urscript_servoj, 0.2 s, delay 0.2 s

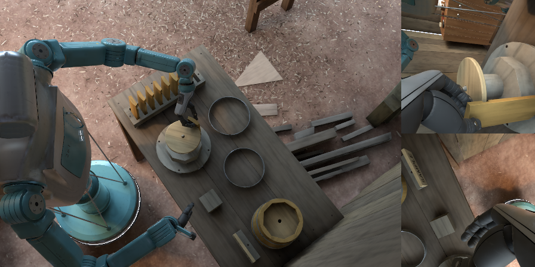R joints 29 40 -21 104 60 -86 156, 505 -230 230, 55 72 -42, -26 -33 -91, 29, tips 15 24 124, 21 69 125, 4 69 125. L joints 50 26 -44 60 94 -76 -134, 542 138 158, 48 -39 -79, 67 74 4, 11, tips 14 -34 124, 21 -60 125, 4 -60 125. Torso joints 426. Base. Camera 498 -487 1683, 4 35 -94, 100 -8 2
servoj([0.5000, 0.6996, -0.3606, 1.8160, 1.0540, -1.5003, 2.7213]) # right
rq_move(177) # right
set_thumb([0.015, 0.024, 0.124]) # right
set_index([0.021, 0.069, 0.125]) # right
set_middle([0.004, 0.069, 0.125]) # right
servoj([0.8738, 0.4491, -0.7624, 1.0482, 1.6477, -1.3263, -2.3357]) # left
rq_move(226) # left
set_thumb([0.014, -0.034, 0.124]) # left
set_index([0.021, -0.060, 0.125]) # left
set_middle([0.004, -0.060, 0.125]) # left
set_torso([0.426])
set_base([0.000, 0.000, 0.0000])

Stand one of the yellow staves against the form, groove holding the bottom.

rq_move(176) # right
set_thumb([0.015, 0.024, 0.125]) # right
set_index([0.022, 0.069, 0.125]) # right
servoj([0.8746, 0.4488, -0.7626, 1.0471, 1.6480, -1.3279, -2.3350]) # left
rq_move(204) # left
set_thumb([0.014, -0.029, 0.124]) # left
set_index([0.021, -0.065, 0.126]) # left
set_middle([0.004, -0.065, 0.125]) # left
